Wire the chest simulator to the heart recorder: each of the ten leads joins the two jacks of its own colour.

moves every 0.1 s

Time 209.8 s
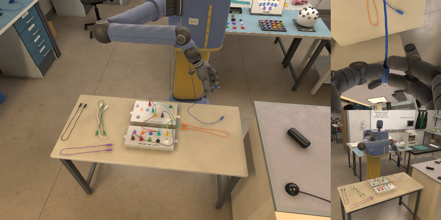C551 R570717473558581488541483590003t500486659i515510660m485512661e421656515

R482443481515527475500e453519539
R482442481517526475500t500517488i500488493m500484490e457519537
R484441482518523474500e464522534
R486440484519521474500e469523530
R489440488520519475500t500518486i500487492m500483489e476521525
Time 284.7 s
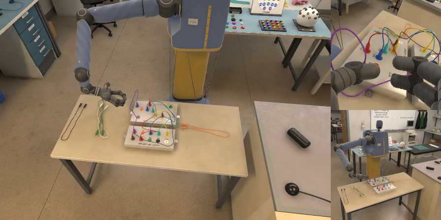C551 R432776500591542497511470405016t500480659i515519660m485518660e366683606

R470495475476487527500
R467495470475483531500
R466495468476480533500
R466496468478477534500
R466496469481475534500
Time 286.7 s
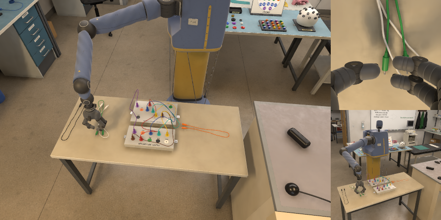C551 R385804459499599488600500491016t500480659i515519660m485518660e376687573

R501509499509500499500
R502515498511501499500
R502515499507501499500
R501511501503500500500
R500506503
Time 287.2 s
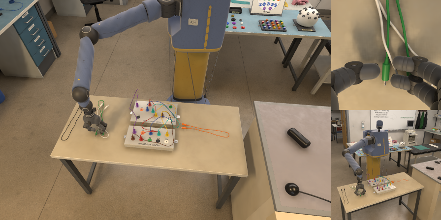C551 R385810459501600500600499490016t500480659i515519660m485518660e381690562

R499503502
R493500502
R489499501
R487498502
R490499502496500501500e496497506
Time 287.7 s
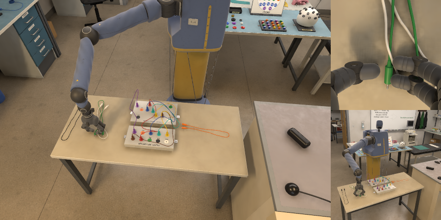C551 R381812459500600500600500491016t500480659i515519660m485518660e381691562

R495500503490500501500e487497525
R501501503488500501500
R502501503
R502501500
hold
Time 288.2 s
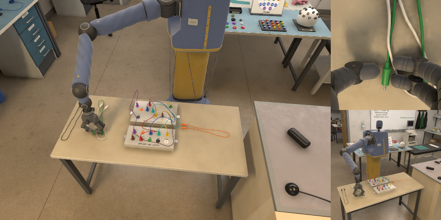C551 R380813459499599488600500491016t500480659i515518659m485518660e377690571

hold
hold
R500500502i500501502m500501501
R500501502
hold
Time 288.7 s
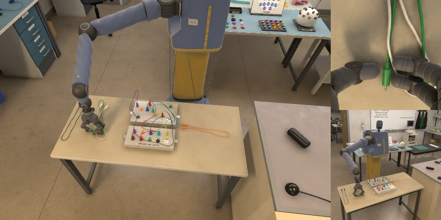C551 R379813459499599488600500491016t500480659i515518659m485519660e377690572

R501502502
hold
Ri500502503
hold
R501501500
R502501499
R503501499
Ri500503504
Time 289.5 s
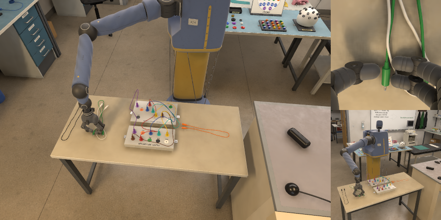C551 R380813459499599488600499491015t500480659i515517659m485518660e377690571

Ri500504504
hold
Rt500504500i500498503m500497501
Rt500505499i500496501m500495500
Rt500505500i500496501m500495500
Rt500499500i500496501m500495500
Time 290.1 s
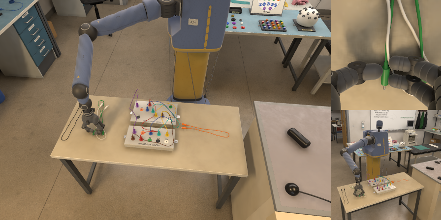C551 R380813459499599488600499491008t500484659i515513659m485514660e377690571

Ri500496501m500501500
Ri500496501m500501500
Ri500496501
Ri500496501
Ri500496501
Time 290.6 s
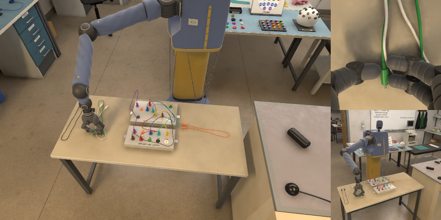C551 R380813458499599488600499491008t500481659i515509659m485514660e377690571

Ri500496501
Ri500496501
Ri500495500
hold
Rt500502499i500500501
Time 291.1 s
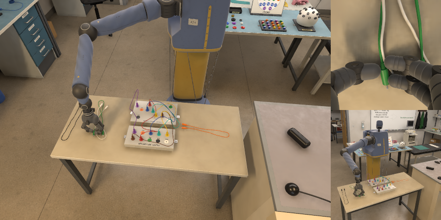C551 R380813459499599488600499491008t500481659i515507660m485515660e377690571

Rt500505498i500498499m500497499
hold
hold
hold
hold
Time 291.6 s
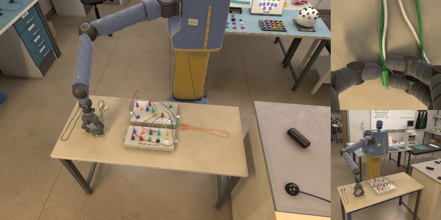C551 R380813459499599488600499491006t500482658i515507659m485514660e377690571

R500499502t500505498i500497499
R500497502t500503499i500498500
R501492502
R501486502t500503499i500496498
R501479501t500504499m500497499
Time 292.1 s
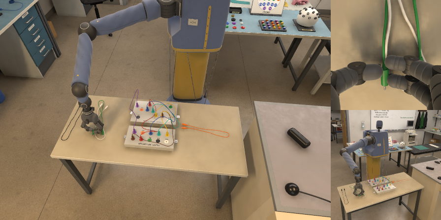C551 R380810459499599488600500491004t500484658i515507660m485513660e376689572

R501476501i500495498
R501483501t500505498i500495497m500496498
Ri500494497
Rt500506497m500495498
Ri500493497
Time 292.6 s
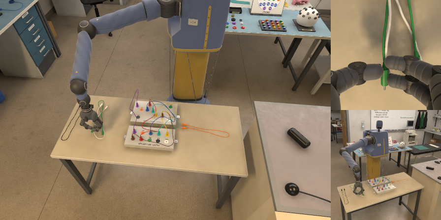C551 R380805459499599488600500491003t500485658i515507661m485513660e376687573

Rt500507496i500493496m500494497
Ri500492496
R502494501
R502480501t500509496i500491495m500493497
R501463500
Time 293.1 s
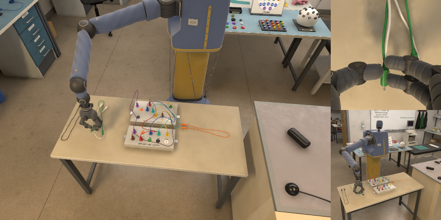C551 R380800459499599488600500491002t500485659i515507661m485512660e375686574

R500447501499501500500
R500439503498502499500t500510494i500490494m500492495e495482509
R499434504496505496500t500511494i500489494m500491495e492480517
R499433504494508494500e492483524
R497432505491511491500t500512493e489487532
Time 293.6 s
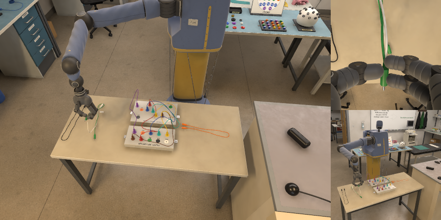C551 R379768460503598480598493482002t500485659i515507661m485512660e371678583

R497430505489513488500i500488493m500490495
R498435506488515486500t500513492
R497433506486517483500
R497434506486517480500t500514491i500487492m500489494
R497434506485518478500
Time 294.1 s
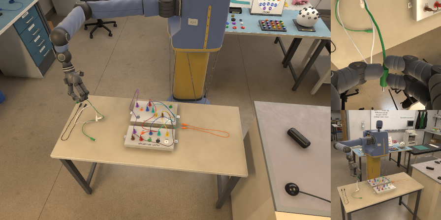C551 R378737462519589457585464463002t500485659i515507661m485511660e366672606

R498434505485518476500
R498435505486517474500t500516490i500486491m500488493
R498435504487515473500
R499435503487514472500
R500436502488512472500t500517489i500485491m500487493
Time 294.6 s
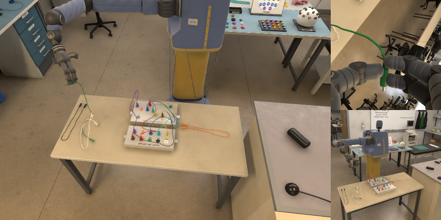C551 R377699463538559429541421455001t500485659i515507661m485511660e364669629

R500435502489510473500e501502527
R500434502490508474500e500506521
R500433501490507475500t500518488i500483490m500486492
R501434501492505478500
R501435501494504482500t500519487i500483489m500485491
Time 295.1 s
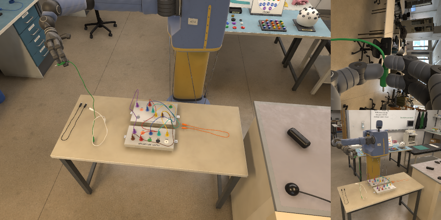C551 R377665463547530417498406465001t500485659i515506661m485511660e365670639

R501433501495502486500t500520487i500482489
R501434501496501490500
R502439501t500521486i500482488m500484490
R502448501499501498500t500519487i500483489m500485491
R502469501
